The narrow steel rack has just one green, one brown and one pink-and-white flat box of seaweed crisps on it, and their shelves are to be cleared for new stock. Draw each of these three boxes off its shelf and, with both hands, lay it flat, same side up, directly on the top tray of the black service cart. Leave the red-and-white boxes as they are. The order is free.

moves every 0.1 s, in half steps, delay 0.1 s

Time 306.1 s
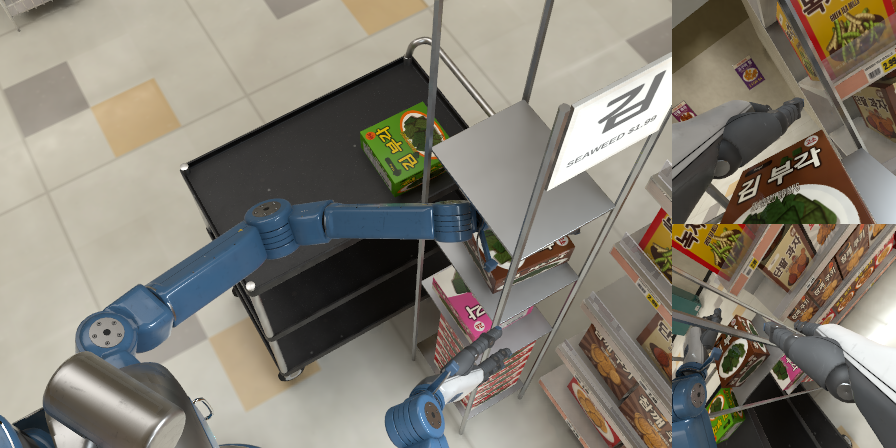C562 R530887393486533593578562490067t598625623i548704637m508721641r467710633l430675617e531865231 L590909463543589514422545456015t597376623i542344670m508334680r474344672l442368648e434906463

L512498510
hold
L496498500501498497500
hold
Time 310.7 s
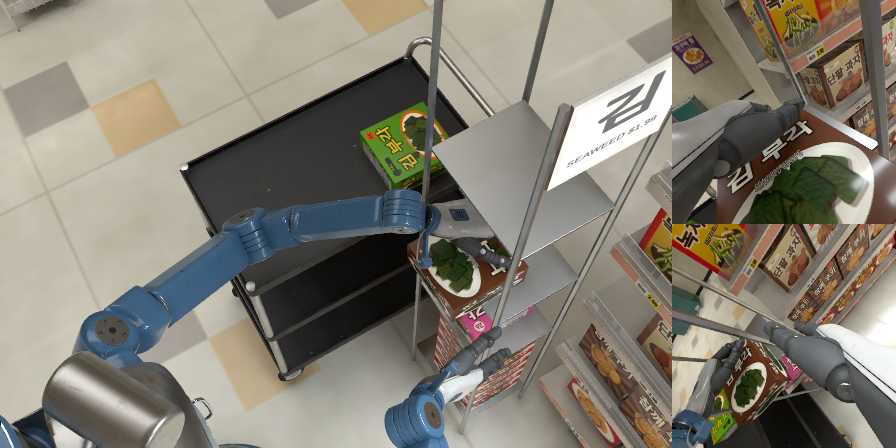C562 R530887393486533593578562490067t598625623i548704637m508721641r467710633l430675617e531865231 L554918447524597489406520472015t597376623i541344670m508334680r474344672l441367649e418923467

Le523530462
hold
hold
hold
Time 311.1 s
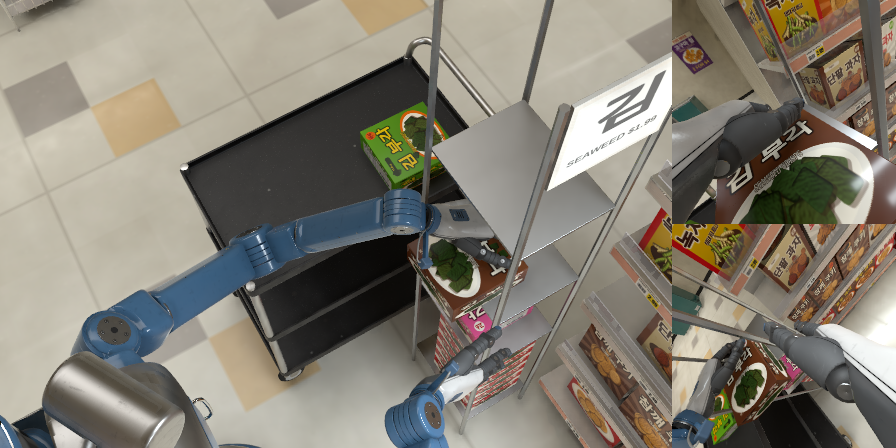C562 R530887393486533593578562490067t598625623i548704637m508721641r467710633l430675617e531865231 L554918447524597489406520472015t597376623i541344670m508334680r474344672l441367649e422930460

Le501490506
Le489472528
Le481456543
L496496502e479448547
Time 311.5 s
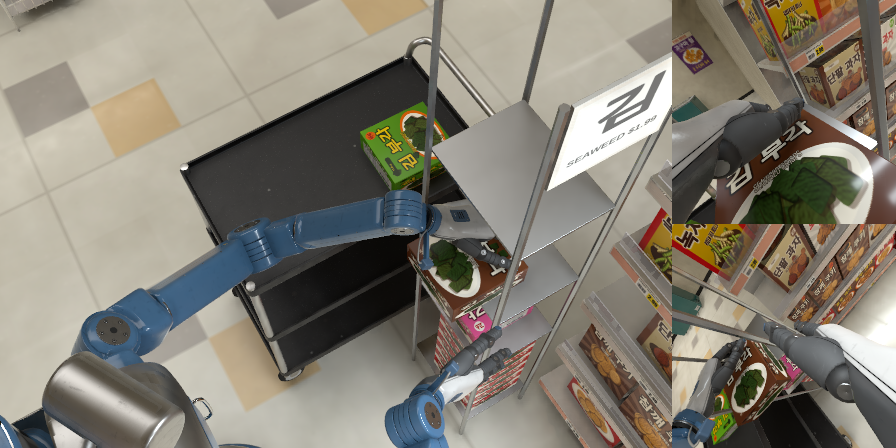C562 R530887393486533593578562490067t598625623i548704637m508721641r467710633l430675617e531865231 L555918447523597490406520472015t597376623i542344670m508334680r474344672l441367649e421928463

Le478446545
Le479442544
Le479444539
Le482444536
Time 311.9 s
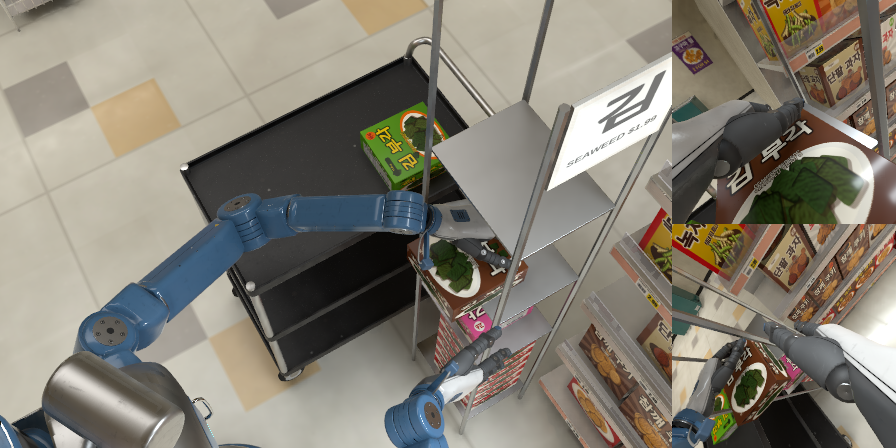C562 R530887393486533593578562490067t598625623i548704637m508721641r467710633l430675617e531865231 L555918447523597490406519473015t597376623i542344670m508334680r474344672l441367649e416916473

Le483440533
Le486438530
Li500501501e488442524
Le488442521
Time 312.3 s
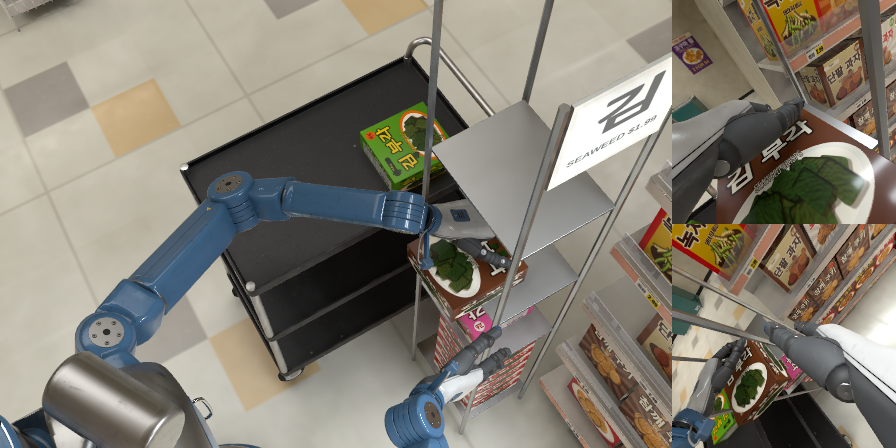C562 R530887393486533593578562490067t598625623i548704637m508721641r467710633l430675617e531865231 L554918447523597490406519473015t597376623i542344670m508334680r474344672l441367649e412903480

Le488442520
Le490442516
L497496499i499501500e492436515
Le491434513
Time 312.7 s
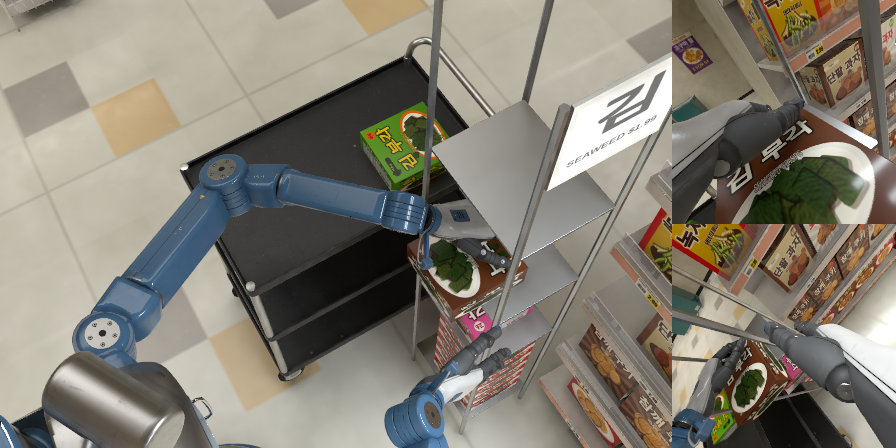C562 R530887393486533593578562490067t598625623i548704637m508721641r467710633l430675617e531865231 L555918447523597490406519473015t597376623i542344670m508334680r474344672l441367649e409892484

Le496438509
Le498444505
Li501500499
hold
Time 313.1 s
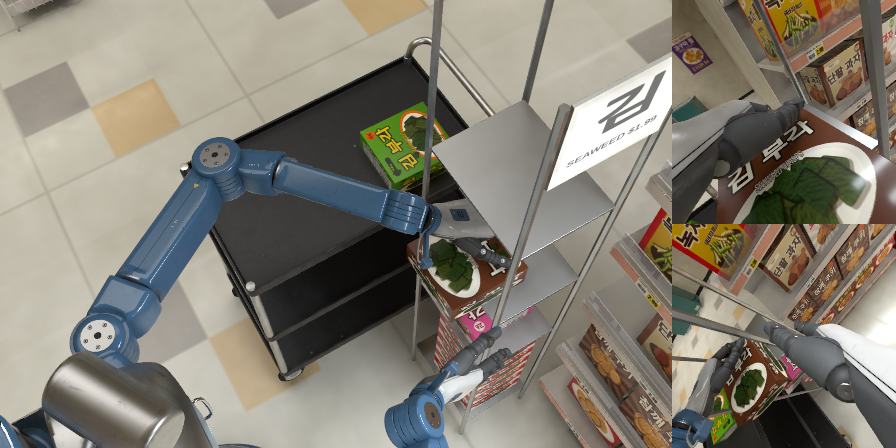C562 R530887393486533593578562490067t598625623i548704637m508721641r467710633l430675617e531865231 L554918447523597490406519473014t597376623i541345670m508334680r474344672l441367649e407878487

Li501499500
Li500499500
L497498499
L498494501i500494498m500494498r499494498l499495498
L504480503495496498500i502484493m500482492r498483493l497487494
L508462503490490498500i503475488m500472486r497477489l495481491e511490495
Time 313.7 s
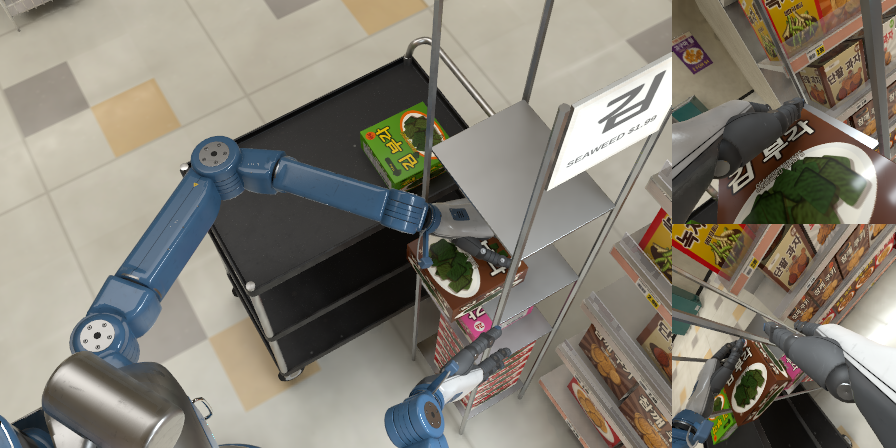C562 R530887393486533593578562490067t598625623i548704637m508721641r467710633l430675617e531865231 L554918447523597489406519473016t597376623i542343669m508333680r474343671l441366648e407877487

L503456496483484497500i504475485m500472484r497477487l495482489e510488497
Re501502506 L495456489476478496500i503479485m500477484r497479486l495483488
L485462487471474496500i503483486m500481485r497481485l496485487
L484456486470472495500i502485486m500483484r498482484l496486486
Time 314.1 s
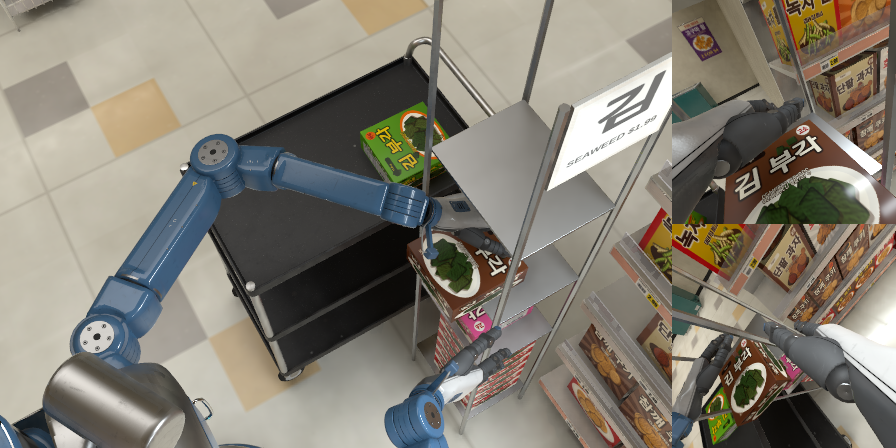C562 R530888393486533593578562490067t597625623i548704637m508721641r467710633l430675617e531865231 L555911446526595481410517460048t597376623i546313653m508300662r471314656l435343636e407875487

L479466486470474497500i502486485m500485483r498484483l497487486
L479466484470474497500i501490488m500490487r499488487l498491489
L477464485470474499500m500494492
R497498504 L477464480471474496500
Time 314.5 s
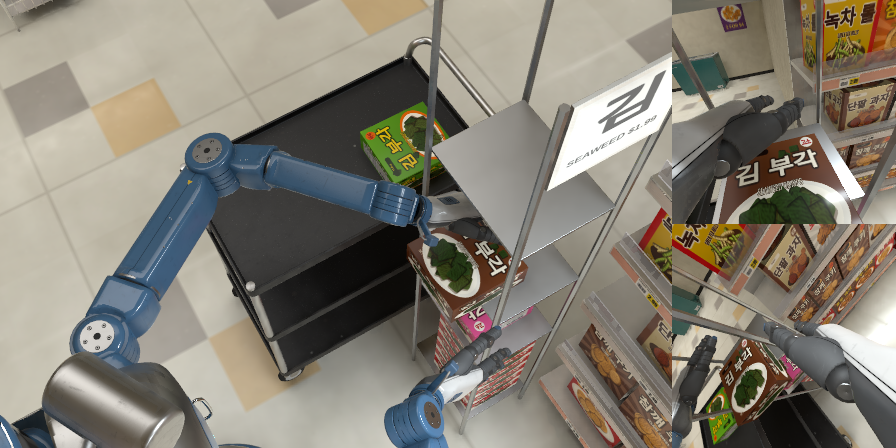C562 R530887393486533593578562490067t598625623i548704637m508721641r467710633l430675617e531865231 L552902443535588467420509440067t597376623i549294634m508279641r468292635l430326618e404876488

R490498521499500498500 L477464480471474496500
R480498541 L476464483471474496500
R469496558497500499500 L473462487470476499500
R459492565497502499500 L472464489470476499500
